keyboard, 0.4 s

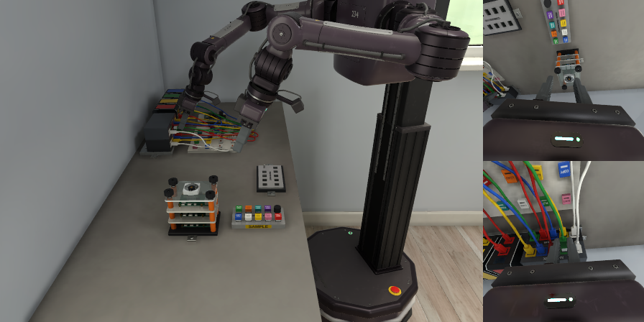R -241 540 1316, -42 91 2, -4 0 -100, 13. L -13 391 832, -37 93 9, -26 -1 -97, 40. Base. Camera 640, -1 47 88, 100 3 0

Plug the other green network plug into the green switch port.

R> a1 f6 x13
